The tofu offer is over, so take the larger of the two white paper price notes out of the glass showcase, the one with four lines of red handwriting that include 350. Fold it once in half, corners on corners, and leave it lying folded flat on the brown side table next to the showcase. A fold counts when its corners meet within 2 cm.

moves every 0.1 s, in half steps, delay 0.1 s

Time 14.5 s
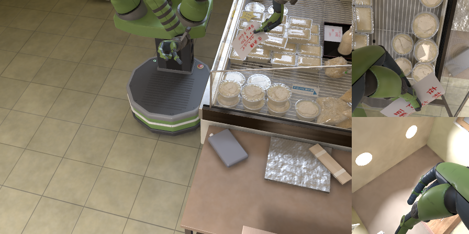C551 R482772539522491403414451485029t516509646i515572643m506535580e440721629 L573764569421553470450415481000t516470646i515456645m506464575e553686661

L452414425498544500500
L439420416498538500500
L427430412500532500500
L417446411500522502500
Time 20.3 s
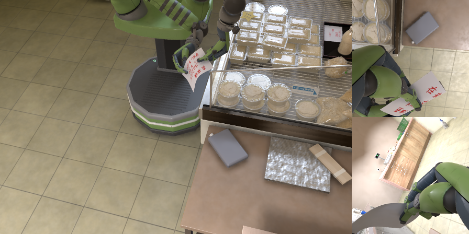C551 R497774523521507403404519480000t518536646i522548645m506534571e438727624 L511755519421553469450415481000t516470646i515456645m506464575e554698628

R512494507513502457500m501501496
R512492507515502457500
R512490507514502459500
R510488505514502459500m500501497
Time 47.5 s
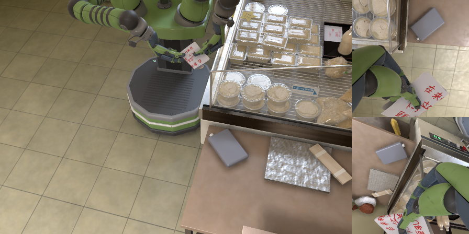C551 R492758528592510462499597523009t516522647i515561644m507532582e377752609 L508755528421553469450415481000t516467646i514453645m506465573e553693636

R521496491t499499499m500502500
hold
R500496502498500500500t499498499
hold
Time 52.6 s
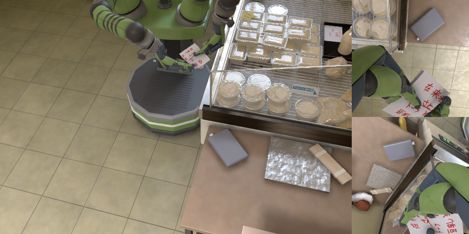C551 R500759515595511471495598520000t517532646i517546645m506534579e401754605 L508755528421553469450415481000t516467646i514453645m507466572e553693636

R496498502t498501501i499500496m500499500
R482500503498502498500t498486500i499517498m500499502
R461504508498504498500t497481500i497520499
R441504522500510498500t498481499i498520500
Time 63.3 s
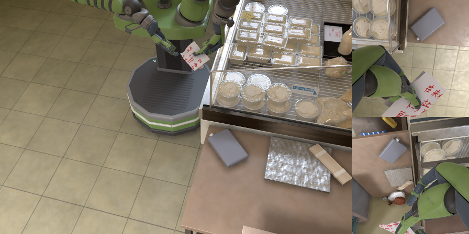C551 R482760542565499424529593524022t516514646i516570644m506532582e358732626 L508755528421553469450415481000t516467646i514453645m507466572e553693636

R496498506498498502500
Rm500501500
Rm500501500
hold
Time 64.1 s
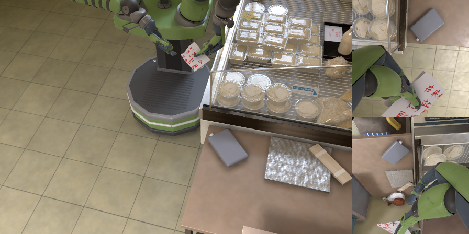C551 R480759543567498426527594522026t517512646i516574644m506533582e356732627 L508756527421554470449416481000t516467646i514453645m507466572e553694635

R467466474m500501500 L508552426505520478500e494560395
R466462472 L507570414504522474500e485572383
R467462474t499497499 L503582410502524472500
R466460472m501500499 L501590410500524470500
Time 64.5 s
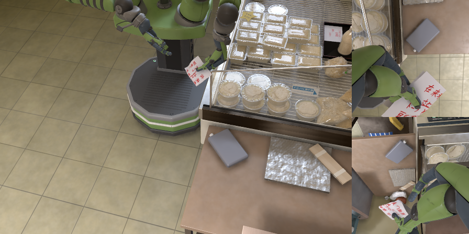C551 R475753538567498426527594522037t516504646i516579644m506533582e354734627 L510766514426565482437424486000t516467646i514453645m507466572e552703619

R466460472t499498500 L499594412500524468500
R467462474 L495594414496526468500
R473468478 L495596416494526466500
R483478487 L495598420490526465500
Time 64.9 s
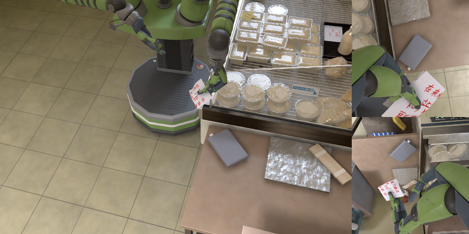C551 R469747533567498426527594522038t516503646i516579644m507533581e353736626 L511784499437578493422437497000t516467646i515453645m507466572e544717600

L495598424490526463500
L494594430488526463500
L494590434486526463500
L496586438484526463500
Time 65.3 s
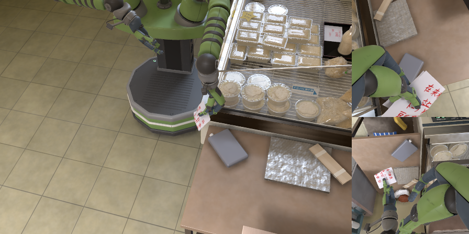C551 R468745531567498426527594522038t516503646i516579644m507533581e353736626 L511802486455589497412455513000t516467646i515453645m507466572e533731588

L495584442484526463500
L495582446484526463500
L497582450482526465500e457560475
L497578454482528465500e463556480
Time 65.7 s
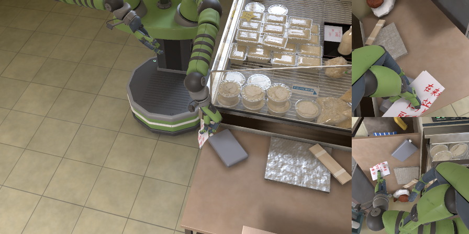C551 R468745531567498426527594522038t516503646i516579644m507533581e353736626 L511817475475597495408477531000t516467646i515453645m507466572e523743581

L499576458482526465500
L498574460482526465500
L498574462482526465500
L500574464482526465500
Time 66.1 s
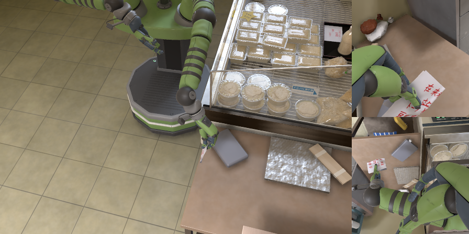C551 R468745531567498426527594522038t516503646i516579644m507533581e353736626 L512831467494599488412500547000t517467646i514453645m507466571e516752578

L500574466480526465500
L502574468480526465500
L504574472480526465500
L504574474480526465500
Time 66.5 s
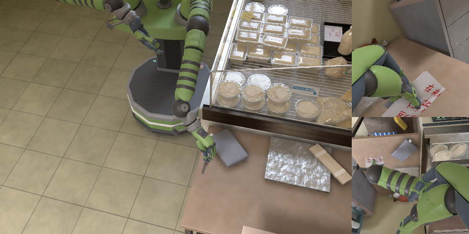C551 R468745531567498426527594522038t516503646i516579644m507533581e353736626 L514844460512597477422524558000t517467646i514453645m507466571e509761577

L505574476480524465500
L509576479482524463500
L509576481482524463500
L511578487482524463500
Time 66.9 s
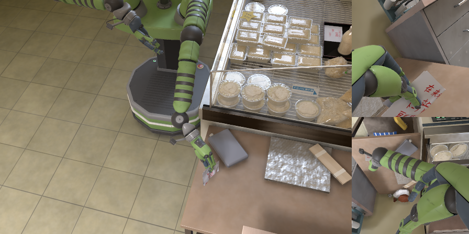C551 R468745531567498426527594522038t516503646i516579644m507533581e353736626 L516858454528589464439546565000t517467646i514453645m507466571e502773576

L512576493482522463500
L516572507484516465500
L515562521488510469500e491580510
L508548527491504479500
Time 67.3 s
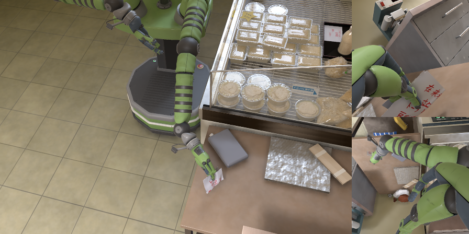C551 R468745531567498426527594522038t516503646i516579644m507533581e353736626 L519871453541577452459563566000t517467646i514453645m507466571e498790577

L500534526
L497518518
L497506510
hold
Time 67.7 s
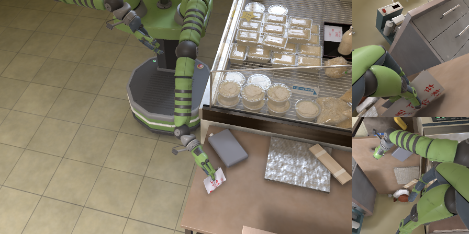C551 R468745531567498426527594522038t516503646i516579644m507533581e353736626 L519876456546573449464567565000t517467646i514453645m507466571e497796578

hold
hold
hold
R500498502 L502496502
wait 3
L500502506
L498508508
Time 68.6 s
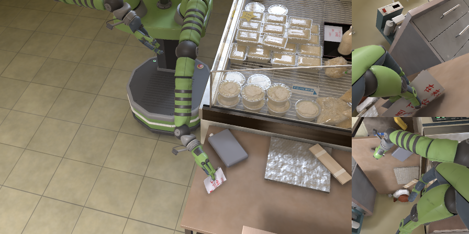C551 R468745531567498426527594522038t516503646i516579644m507533581e353736626 L520876456546573450464567565000t517467646i514453645m507466571e497796578

L497512510
L497512510
L498508508
hold
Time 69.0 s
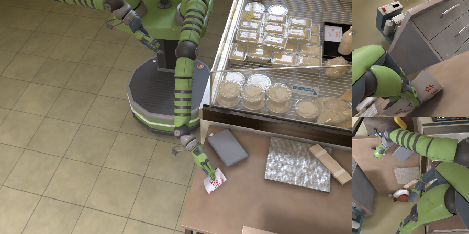C551 R468745531567498426527594522038t516503646i516579644m507533581e353736626 L519878457546573450464567565000t517467646i514453645m507466571e496797578

hold
hold
L500498506i503518491m500500497
L497498510t499492500i502509495m500500499
L495496514t498508501i500492498m500500502
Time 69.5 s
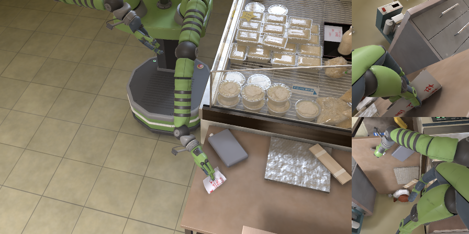C551 R468745531567498426527594522038t516503646i516579644m507533581e353736626 L519879458546573450464567565000t517467646i514453645m507466571e496797579

L493496514t498519500i499481498m500503506
L493494514t498522500i500479499m500501509
L493494514t498516499
L491494519t498506500i501495501
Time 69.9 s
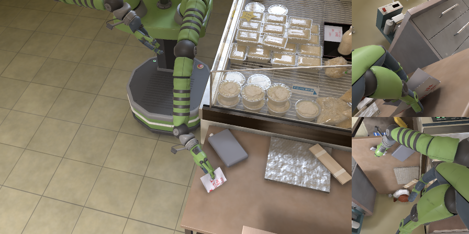C551 R468745531567498426527594522038t516503646i516579644m507533581e353736626 L518879459546573450464567565013t516481647i514437643m506469577e494794579

L488498525t498504500m500498502
L482496535
L477492543t497505500
L475484551t497505499
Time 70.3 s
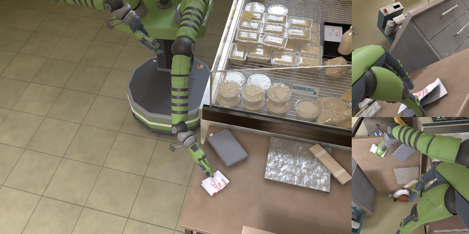C551 R468745531567498426527594522038t516503646i516579644m507533581e353736626 L516879463546573449464567565019t516484647i515431644m506468580e492790579

L475476551
L477462545t499500500
L482452537
L486444525
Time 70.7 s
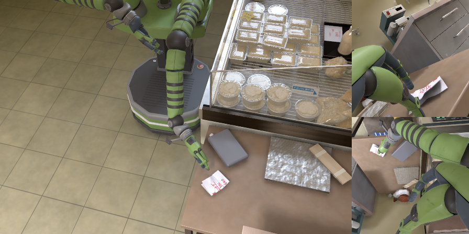C551 R468745531567498426527594522038t516503646i516579644m507533581e353736626 L512875471546573449464567565023t515488646i515432644m506467580e486780580

L491444517
L495448510t499500499m500499501
L498456506
L500470502
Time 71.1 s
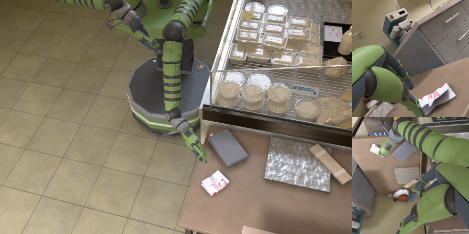C551 R468745531567498426527594522038t516503646i516579644m507533581e353736626 L509866475546573449464567565022t516486647i515432644m506467580e483769581

hold
Lt499502499
hold
Lm500500501
Lt506510499i503496499m499503501
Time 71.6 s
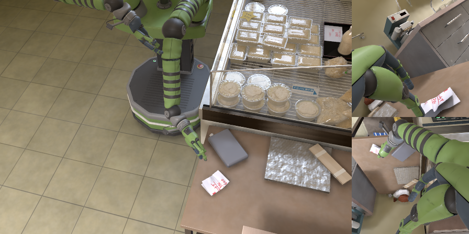C551 R468745531567498426527594522038t516503646i516579644m507533581e353736626 L509863475546573450464567565020t516484647i515432644m506467580e483766582

Lt506504501i502491501m499499505
Lt506503502i502491502m499499505
Lt506503501i503492501m499499505
Lt506503501i503491501m500499505
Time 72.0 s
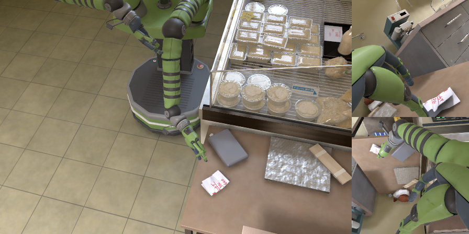C551 R468745531567498426527594522038t516503646i516579644m507533581e353736626 L509863475546573450464567565029t523489648i517423646m505466585e483766581

Lt506503501i503491501m500498505
Lt506503500i502491500m500498505
Lt507502500i502491500m500498505
Lt506502500i501491500m500498505
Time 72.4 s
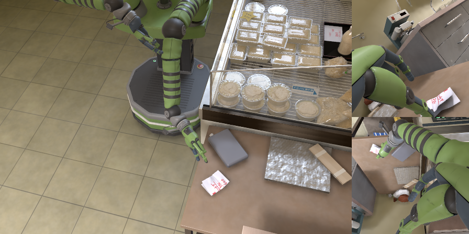C551 R468745531567498426527594522038t516503646i516579644m507533581e353736626 L509863475546573450464567565039t530493648i521412646m505465591e483766581

Lt507502500i501491500m500498505
Lt507502499i501491499m500498505
Lt507502499i501491499m500497505
Lt507502499i501491499m500497505
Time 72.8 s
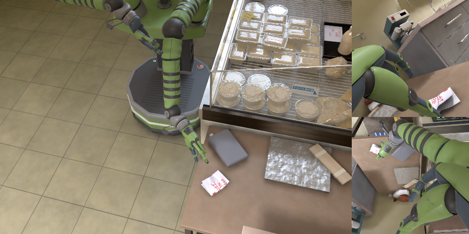C551 R468745531567498426527594522038t516503646i516579644m507533581e353736626 L509863475546573450464567565049t539495648i522401646m505462598e483766581

Lt507502499i501491498m500497505
Lt506502499i500492498m500497504
Lt518488496i501487496m500496508
Lt538456484i502473490m501481530
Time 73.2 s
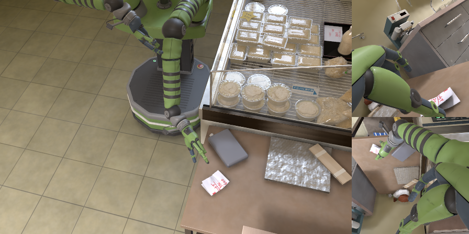C551 R468745531567498426527594522038t516503646i516579644m507533581e353736626 L509863475546573450464567565058t548497647i523389644m505459604e483766581

Lt539420461i503465483m500422543
Lt508402446i503465479m498386518
Lt483425456i501479484m501397489
Li501488489m500445475
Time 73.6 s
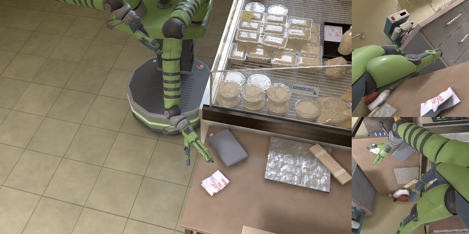C551 R468745531567498426527594522038t516503646i516579644m507533581e353736626 L509863475546573450464567565033t589405599i526349624m503364645e483766581

Li501491491m501481485
Lt490494497m501490490
Li499507506m501505505
Li500506507m502507507
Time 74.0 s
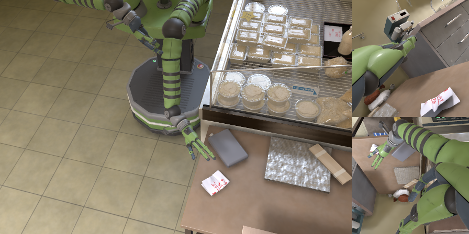C551 R468745531567498426527594522038t516503646i516579644m507533581e353736626 L509863475546573450464567565032t566380586i527338613m504328621e483766581

Li500507507m502507507
Li500507506m502508507
Li499507506m501508506
Li499507506m500508506
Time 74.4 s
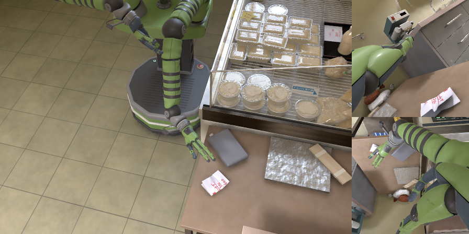C551 R468745531567498426527594522038t516503646i516579644m507533581e353736626 L509863475546573450464567565019t563378585i527349624m506339632e483766581

Li499507506m500508506
Li499508506m500508506
Li499508505m500508505
Li499508505m500506503
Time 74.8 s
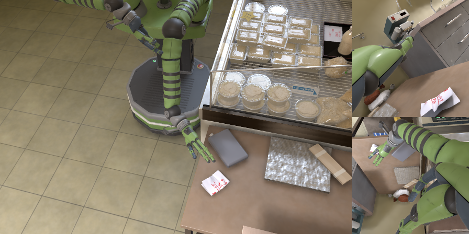C551 R468745531567498426527594522038t516503646i516579644m507533581e353736626 L509863475546573450464567565010t563378585i526358631m506350640e483766581

Li499508505m500504502
Li500508504m500504502
Li500508504m500504502
Li500508504
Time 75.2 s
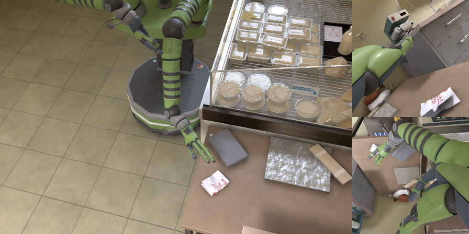C551 R468745531567498426527594522038t516503646i516579644m507533581e353736626 L509863475546573450464567565001t563378585i525369637m506356643e483766581

L502500500502500500500i499508504m500502501
L507506486506500504500i499508503m500502500
L512516471511500511500i499507503m500502500
L519530451515500517500i499506502m500502500
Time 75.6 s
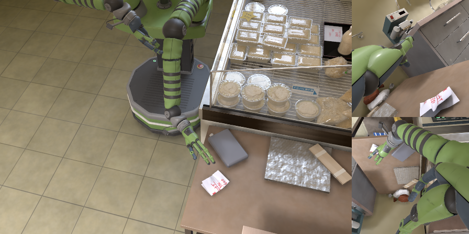C551 R468745531567498426527594522038t516503646i516579644m507533581e353736626 L510864474545575451463565566000t563378585i524379642m506359644e484766581

L522540441519500521500i500505501m500503501
L524550437521500521500i500503500m500504501
L522554439519500519500i500502500
L519564449517500517500i500503500m500503501
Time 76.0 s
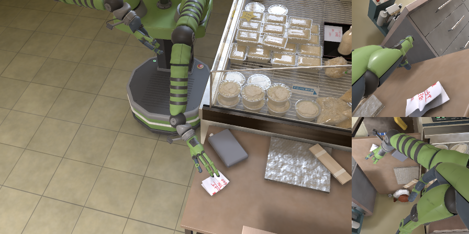C551 R468745531567498426527594522038t516503646i516579644m507533581e353736626 L513872464536585461456553573000t563378585i524384643m506363645e493773578

L515566457513500515500i500504501m500503501
L512562473507502510500
L507552486504502506500i500503500m500502500
L504532496m500502500
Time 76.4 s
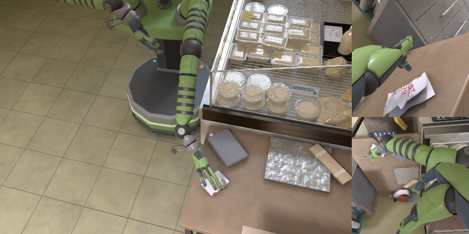C551 R468745531567498426527594522038t516503646i516579644m507533581e353736626 L515884457529590468452543577000t563378585i523388644m506367646e502793577

Lm500502500
R500498502 Lm500503500
hold
Lm500503500
Lm500503500
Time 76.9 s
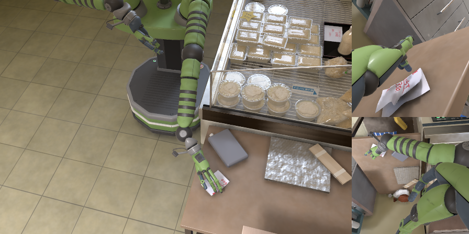C551 R468745531567498426527594522038t516503646i516579644m507533581e353736626 L515887456528590468452542577000t563378585i523390643m506372646e503801578

Lm500503500
Lm500503500
L498496504m500503500
Lm500503500
Lm500503500
Lm500503500
Lm500503500
Lm500503500
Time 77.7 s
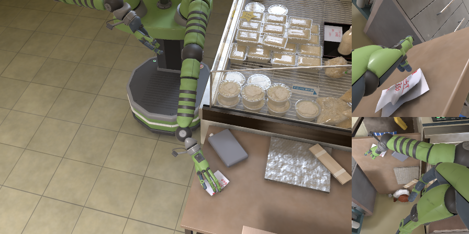C551 R468745531567498426527594522038t516503646i516579644m507533581e353736626 L515887456528590468452542577000t563378585i523390643m506379646e503800578

Lm500507501
Lm500507501
Lm500507501
Lm500505500
hold
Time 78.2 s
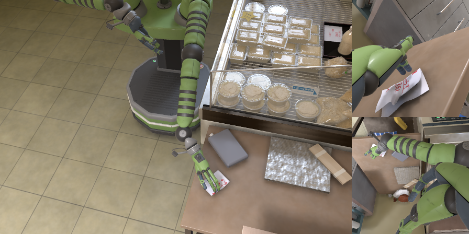C551 R468745531567498426527594522038t516503646i516579644m507533581e353736626 L515887456528590468452542577000t563378585i523390643m506388647e503800578

Lm500503499
Lm500503499
hold
Lm500503499
Lm500503499
Lm500503499
Lm500503499
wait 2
R500500502 L502496504
R500506502e500516496 L502494504e502498498
R500516502e500526496 Le500492494
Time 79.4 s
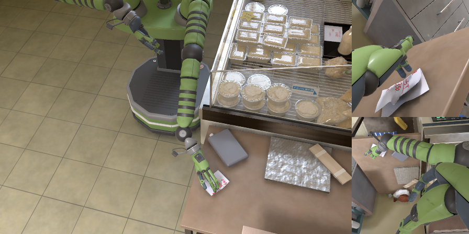C551 R468745531567498426527594522038t516503646i516579644m507533581e353736626 L515887456528590468452542577000t563378585i523390643m506397644e503800578

R500528504e500536496 Le500490492
R500534504e502540498 Le498490492
R500538504e502544498 Le498492492
R500540502e502548498 Le498494494
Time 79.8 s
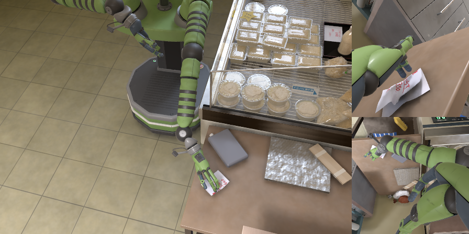C551 R468750531567498426527594522038t516503646i516579644m507533581e353741626 L515887457528590468452543577000t563378585i523390643m506397644e503798577

R500540502e502548498 Le500498496
R502538502e502544498 L500498504e500502496
R502530504e502536498 Le500504498
R500522502e500526498
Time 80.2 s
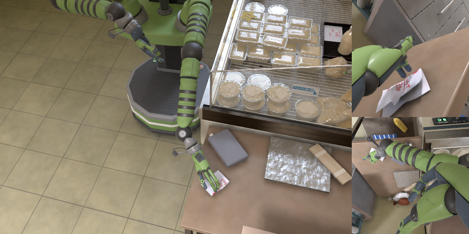C551 R468757531567498426527594522038t516503646i516579644m507533581e353749626 L515887457528590468452543577000t563378585i523390643m506397644e502796576

Re500516498
hold
hold
hold
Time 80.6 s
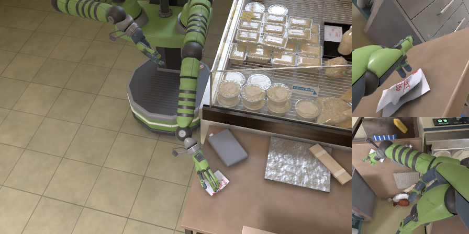C551 R468760531567498426527594522038t516503646i516579644m507533581e353752626 L515887457528590468453543577000t563378585i523390643m506397644e502796576

L498506502502496496500
L496512502504494494500
L496516502504494492500
L498516502504494494500
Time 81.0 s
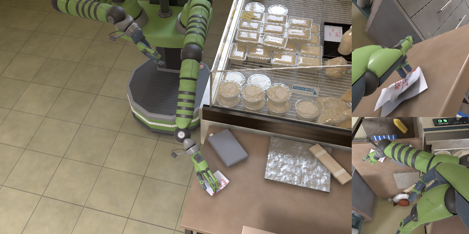C551 R468760531567498426527594522038t516503646i516579644m507533581e353752626 L515888457531590470452542577000t563378585i523390643m506397644e502799576

L498514504
L498514504502498496500
L500510504
L500510504
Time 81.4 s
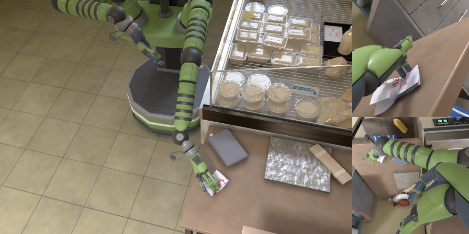C551 R468760531567498426527594522038t516503646i516579644m507533581e353752626 L514891457534590472451542576000t563378585i523390643m506396644e501806577

hold
Lm501503500
Lm501505501
Lm502507501
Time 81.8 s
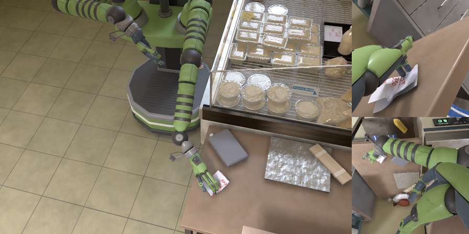C551 R468760531567498426527594522038t516503646i516579644m507533581e353752626 L514891457535589471452543576000t563378585i523390643m506395643e501808577

Lm502506501
L500502506502500502500m502506501
L504488508m501506501
L507472510502498502500
L515464515502496502500m499503501
L519464517502494502500m499498500
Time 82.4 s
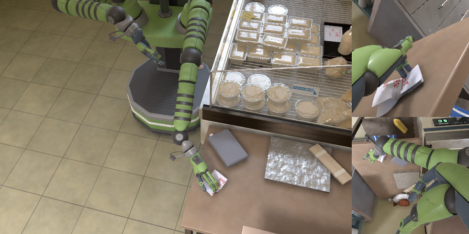C551 R468760531567498426527594522038t516503646i516579644m507533581e353752626 L515890457535589472451543576000t563378585i523390643m507400644e501805577

L521478519502494500500
L521492519500494500500
L521506519500494500500m500499500
L519512515500494500500
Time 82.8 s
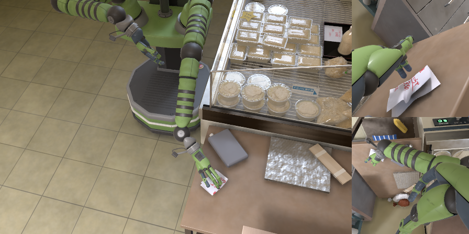C551 R468760531567498426527594522038t516503646i516579644m507533581e353752626 L518886460535590474448542574000t563378585i523390643m506398644e502796576

L515520513
L509526511
L506524506500498500500
L504520504
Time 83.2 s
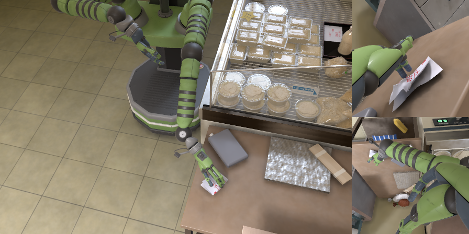C551 R468760531567498426527594522038t516503646i516579644m507533581e353752626 L521889462536590475446542573000t563378585i523390643m506398644e502797576

hold
Lm499501500
Lm499503500
Lm499505500
